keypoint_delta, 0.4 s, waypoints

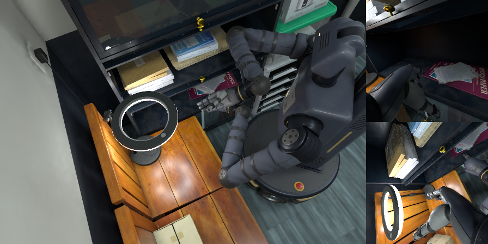R 13 813 512, -85 12 -50, -28 72 64, 96, tips 15 -12 123, 21 106 124, 4 106 125, -13 107 122, -28 104 102. L 100 1117 744, -3 81 59, 89 29 -35, 71, tips 15 11 123, 15 -105 124, 7 -44 75, -10 -40 66, -21 -39 60. Camera 1552, -8 87 48, 100 9 0

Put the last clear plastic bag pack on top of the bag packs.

R500500500499499500499499500t500500500i500500500r500500500 L506498464498501503486499497t500500500i500500500m500500500r500499500l500500500
